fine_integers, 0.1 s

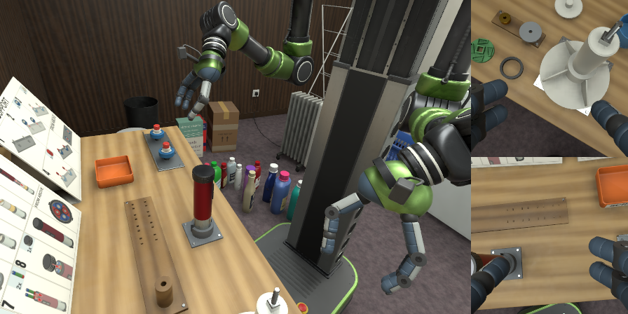R 463 -215 308, 47 -13 -88, -29 -96 -1, 66, tips 0 -42 145, 12 41 146, -12 41 147. L 510 290 260, 52 8 -85, 16 -99 0, 69, tips 0 44 146, 12 -43 147, -12 -43 147. Base. Camera 826 335 573, -61 -60 -52, -74 67 8
46265,-21543,30806,29526,-4404,7623,6583,0,-4215,14526,1152,4056,14649,-1152,4100,14672,51035,28953,25967,-29706,-2346,-8484,6948,0,4403,14566,1152,-4255,14673,-1151,-4255,14673,0,0,0

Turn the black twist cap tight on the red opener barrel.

46112,-22052,30280,29495,-3884,7879,6650,0,-4241,14527,1151,4078,14647,-1151,4189,14674,51060,28970,25948,-29711,-2349,-8469,6995,0,4431,14566,1152,-4293,14674,-1151,-4293,14674,0,0,-1
